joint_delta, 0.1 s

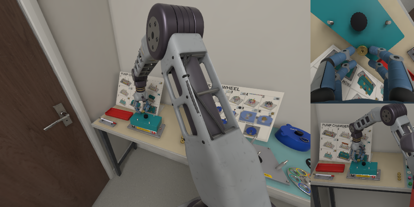R joints -6 37 89 0 54 -88, 896 62 101, 1 0 -100, -6 100 0, 30, tips 19 -23 147, 18 23 146, -18 22 147, -18 -22 147. Torso joints 410. Base. Head -18 33. Camera 297 162 541, 80 -26 -54, -31 -95 0

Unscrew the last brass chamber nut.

R507496507498497795495t500503500i500497500m500496500r500504500 B500500500 E501500
